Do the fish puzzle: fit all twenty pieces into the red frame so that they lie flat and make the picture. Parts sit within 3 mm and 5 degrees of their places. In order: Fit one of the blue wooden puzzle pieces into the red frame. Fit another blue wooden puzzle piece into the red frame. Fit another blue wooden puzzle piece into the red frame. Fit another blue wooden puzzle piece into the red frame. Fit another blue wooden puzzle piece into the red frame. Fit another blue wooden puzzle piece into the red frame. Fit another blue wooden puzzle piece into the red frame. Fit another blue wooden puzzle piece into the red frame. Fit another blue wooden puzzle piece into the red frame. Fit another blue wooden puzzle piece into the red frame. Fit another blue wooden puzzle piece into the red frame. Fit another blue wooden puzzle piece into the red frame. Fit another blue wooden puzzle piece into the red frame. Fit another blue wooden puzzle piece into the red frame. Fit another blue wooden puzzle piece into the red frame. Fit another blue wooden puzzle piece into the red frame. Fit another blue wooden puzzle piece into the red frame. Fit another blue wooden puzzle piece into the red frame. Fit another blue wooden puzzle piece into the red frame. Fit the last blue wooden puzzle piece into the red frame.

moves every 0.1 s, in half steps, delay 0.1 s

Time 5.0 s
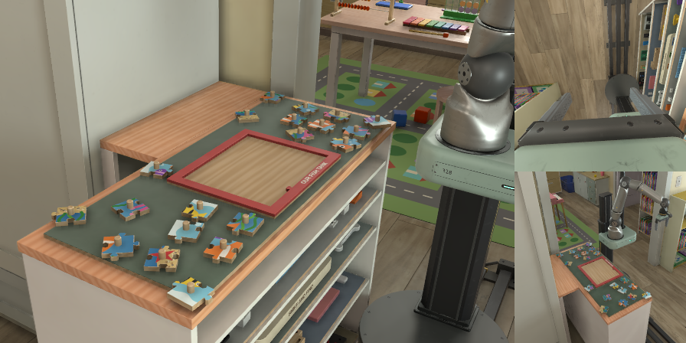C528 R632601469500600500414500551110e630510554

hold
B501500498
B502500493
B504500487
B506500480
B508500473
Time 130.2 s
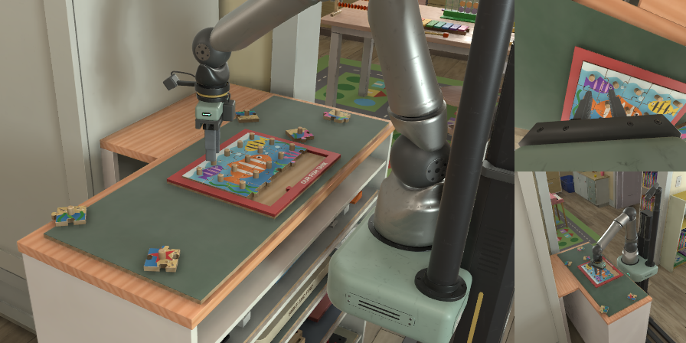C528 R477644544500600500510500599030e551538513

R398500428498468500500
R398502430498468502500e432538468
R398500432500468502500
R398500430500468500500
R398500432500468500500
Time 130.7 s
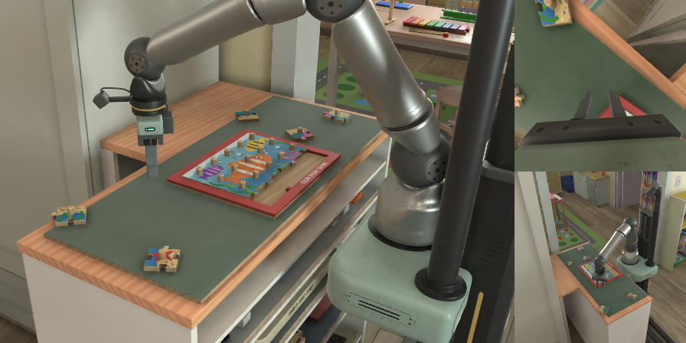C528 R449644524500600500479500598030e531548505

R398502430500468502500
R400502430500468502500
R412506441500474500500
R427512452500480500500
R450518467498486502500
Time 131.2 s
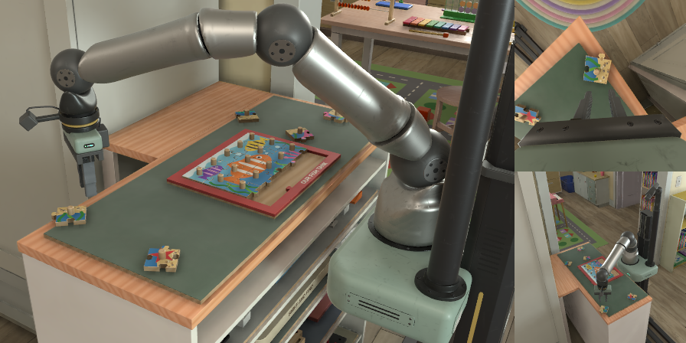C528 R420645505501600500451500587030e509570501

R471520482498492502500e477532491
R485516491
R496512494
hold
R500500502
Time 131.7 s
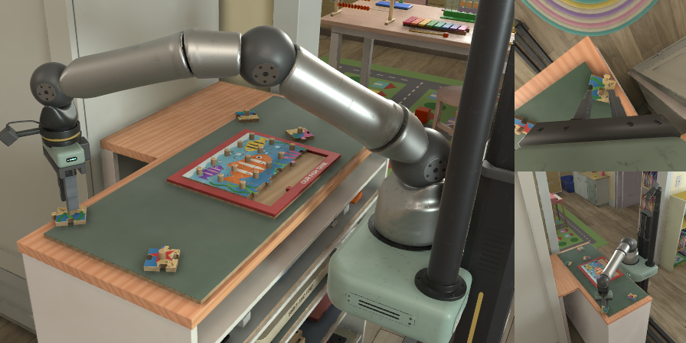C528 R416649503500600500448500585030e505574499

hold
hold
R500512500
R498524500
R498522500
R500514500
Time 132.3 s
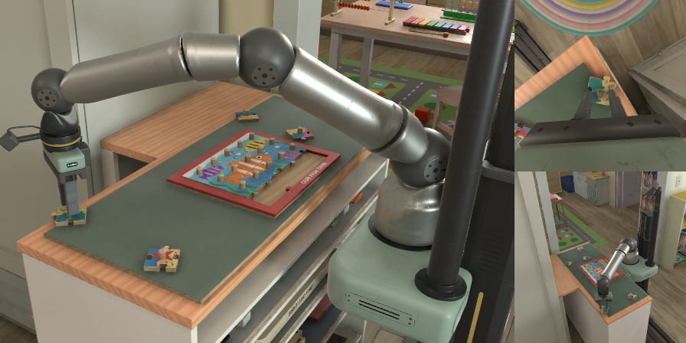C528 R416653503500600500448500585030e504576499

hold
hold
R500500500500500500470
hold
hold
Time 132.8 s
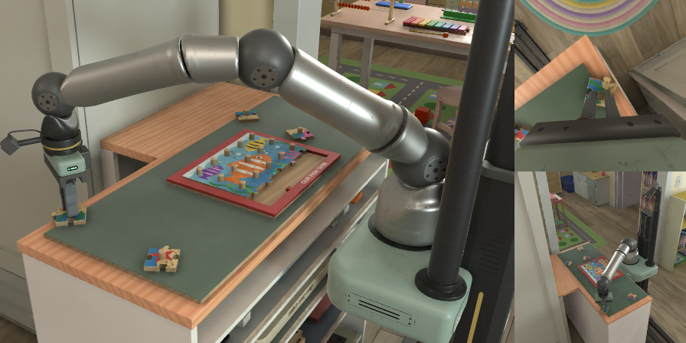C528 R416653503500600500448500585011e504576499

hold
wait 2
R502484500
R506466502500504500500
R520454505500516500500
R539454510500530500500
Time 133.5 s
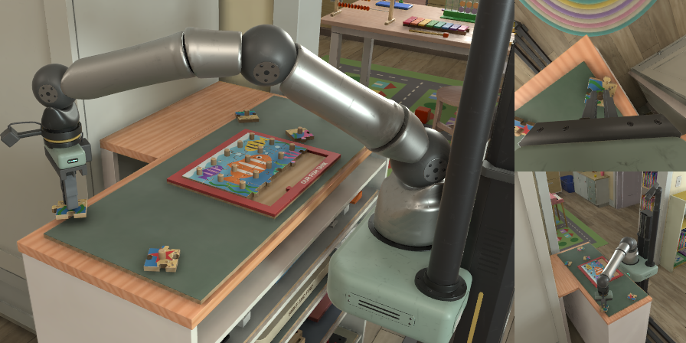C528 R418647503500600500453500588011e507572499

R565464514500548500500
R585480519500562500500
R601490522502572498500
R612496525500576498500e585436485
R614498525500578500500
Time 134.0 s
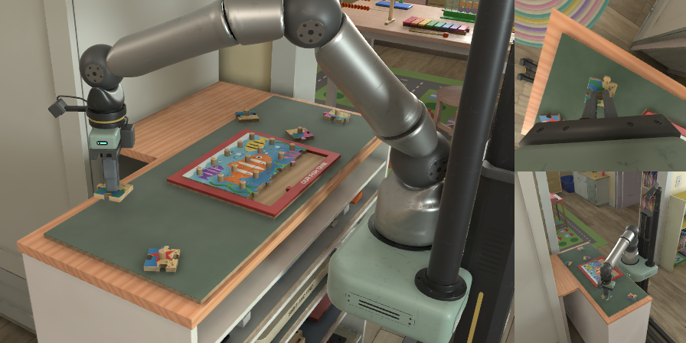C528 R439642508500600500504500600011e522557497

R614500525500580498500
R614500525500580498500
R614500525500578498500
R616498527502578498500
R614500525502580498500
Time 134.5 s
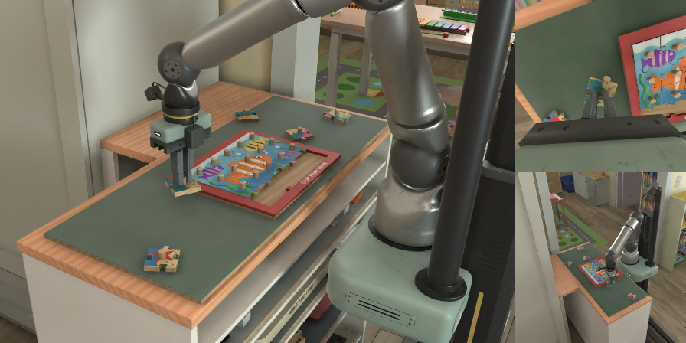C528 R474642515500600500577500564011e552539500

R610498524500576500500
R606498524500572500500
R596504522500570498500
R583510521500566498500
R563516514500552500500e549502577
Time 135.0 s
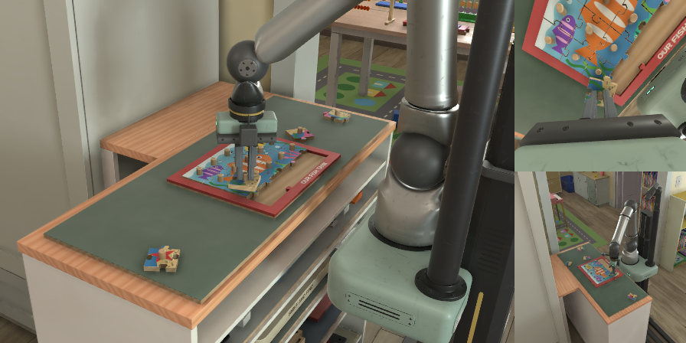C528 R502643521500600500600500500011e577533525

R539520510502538500500e524504539
R520520505502522498500e504502506
R510516501500510500500
R502514502
R500510500
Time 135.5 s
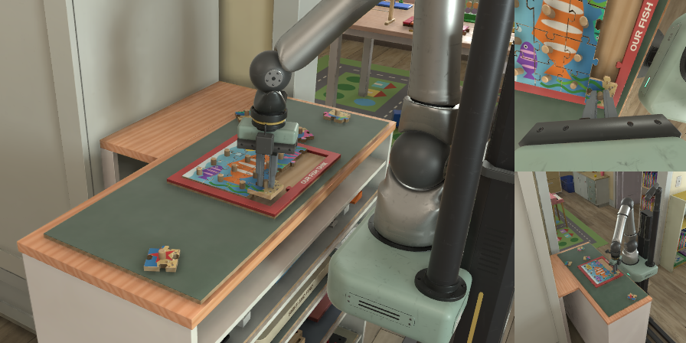C528 R508648523500600500598500481011e580534530

hold
R500500500
hold
hold
R498502500500502500500
R498506500
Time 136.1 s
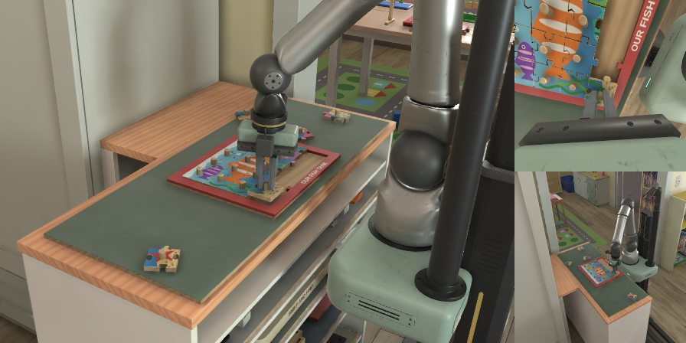C528 R508649523500600500598500481011e579534528

R500512500
R502516500
R500512500
R498508500
R500504500
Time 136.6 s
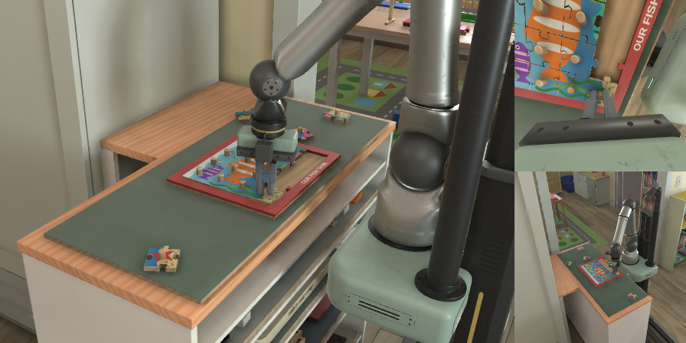C528 R508652523500600500598500480011e576533524

R500502500
hold
hold
R500500500500500500519
hold
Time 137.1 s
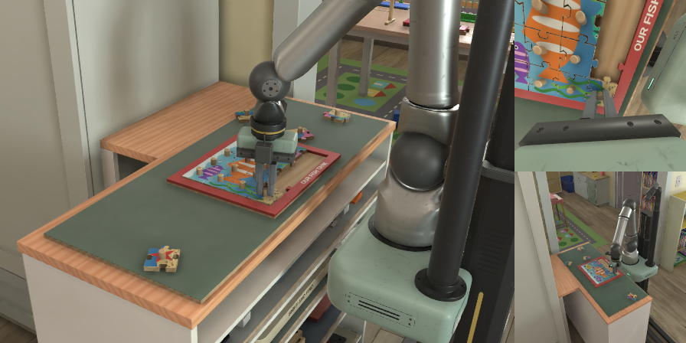C528 R508652523500600500598500480011e576533524

hold
hold
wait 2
R498484498500498500500
R494468492500494500500
R483466477500488500500
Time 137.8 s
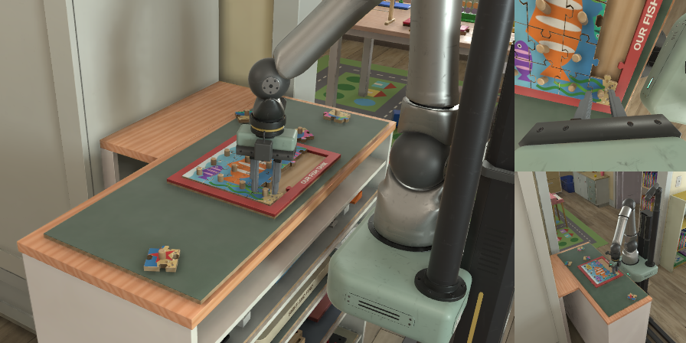C528 R508650522500600500598500481030e577533525

R468472460500480500500
R452480441500468500500
R439488425500460500500
R431496414500456500500
R427500410500456500500e441520389
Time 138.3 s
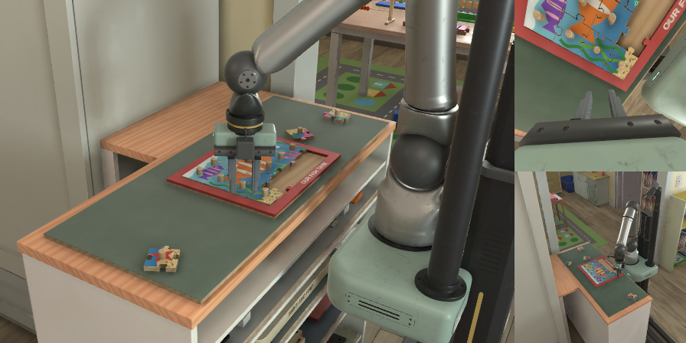C528 R495644507500600500600500509030e571534516

R427502410500456500500
R427500410500456500500
R427500412498456500500
R429502412498458500500
R437508422498464500500
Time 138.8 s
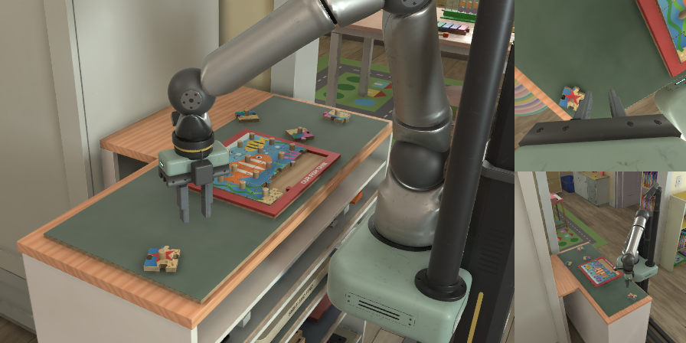C528 R473644480500600500585499553030e552543488

R448512437500472500500
R463516458500482502500
R478520475498490502500
R491516488
R496510496
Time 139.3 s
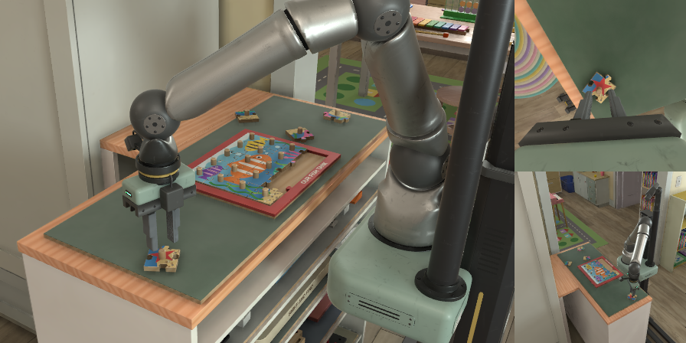C528 R464648469500600500575500566030e544549481

R500506500
hold
hold
hold
R500512500
R500522500e493510486
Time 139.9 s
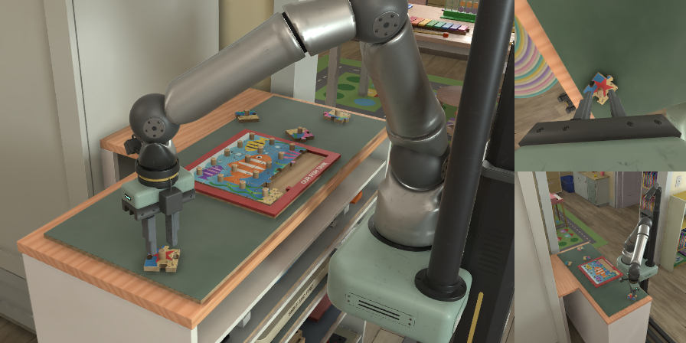C528 R464649469500600500575500566030e543550481

R500522500
R500514500
hold
hold
R500500500500500500470
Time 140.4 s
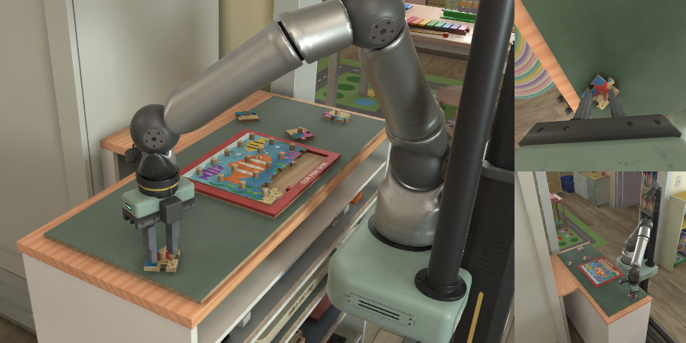C528 R464654469500600500575500566030e542551479

hold
hold
hold
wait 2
R502484502
R504466504
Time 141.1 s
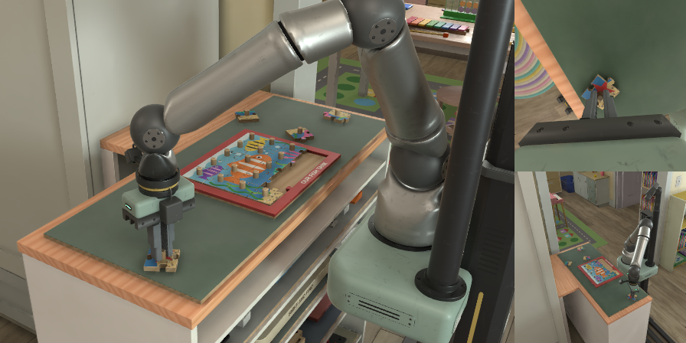C528 R464654469500600500575500566011e542551479

R513454515500504500500
R524454533500508500500
R541466554500512500500
R554480571500516500500
R565490584502518498500
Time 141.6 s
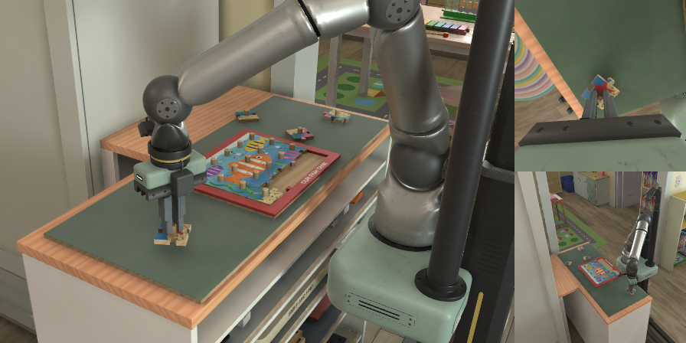C528 R471643478499600500580501560011e553542490

R572496592502520498500
R572500594500520500500
R572500594500520500500
R574500594502520500500
R574500594502518498500
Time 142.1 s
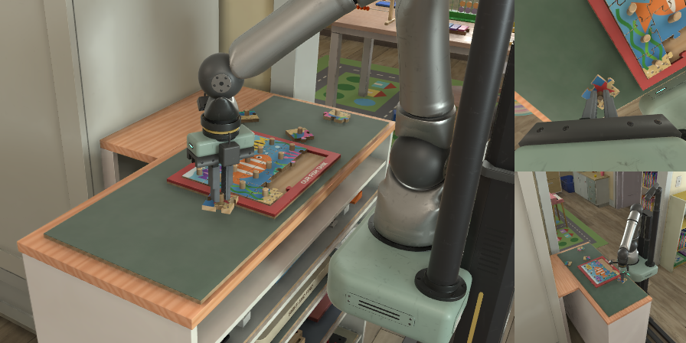C528 R489642501499600500589501545011e565535507

R574500596500520498500
R572500592500520500500e570502606
R563504584502518500500e565508588
R552510569502516498500e551512557
R537516548502512498500e532508526
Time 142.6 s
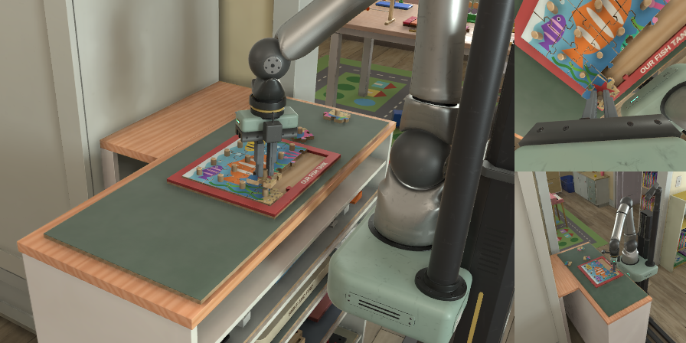C528 R509643526499600499596501528011e584534534

R522520531500508500500e512502505
R511520515500506500500e498498494
R504516508e489496491
R500512502e490496493
R500508500
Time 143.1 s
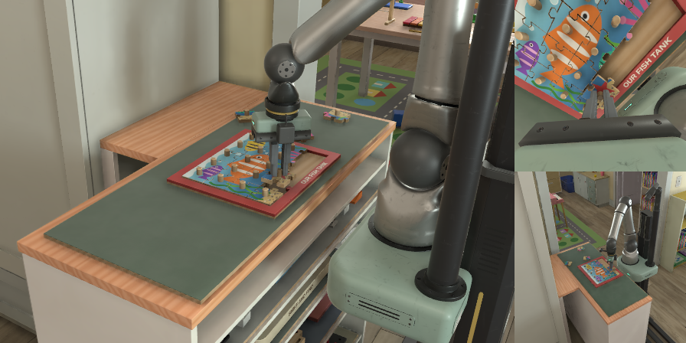C528 R515648534500600500598500521011e588535537

R500504500
hold
hold
R500502500
R500504500
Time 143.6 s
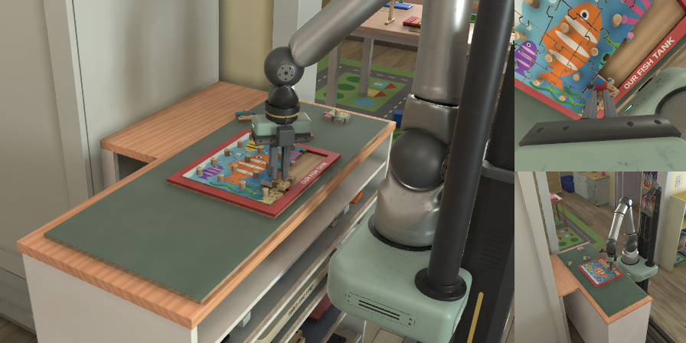C528 R515649534500600500598500521011e586535536

R500510500
R500516500
R498514500
R500510500
hold
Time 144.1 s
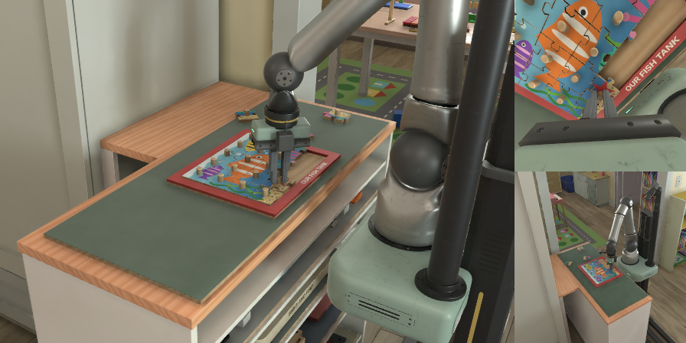C528 R515652534500600500598500521011e584534533

hold
hold
R500500500500500500519
hold
hold
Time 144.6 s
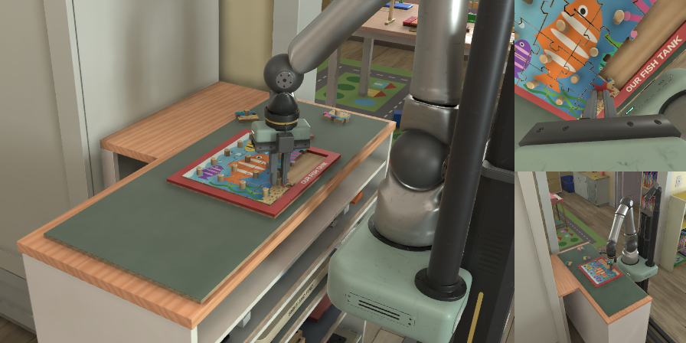C528 R515652534500600500598500521025e583534533

hold
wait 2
R498484504
R497468510500498500500
R496466528500496502500
R491470551500492500500
